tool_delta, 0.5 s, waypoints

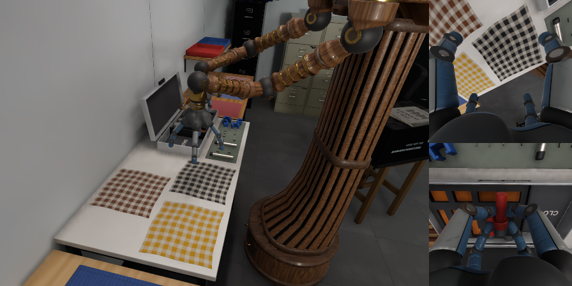R -47 697 1425, 0 100 0, -84 0 -55, 37, tips 0 -24 178, 24 2 177, 2 33 177, -34 -2 177. L -43 610 952, 0 100 0, 2 0 100, 195, tips 0 110 179, 110 0 179, 0 -110 179, -110 0 179. Base. Camera 1640, 3 53 85, 100 -6 0

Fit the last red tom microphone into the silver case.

R371503507500500500485t502508496i489490495m490490496r509510496 L500500500500500500500 B500500500
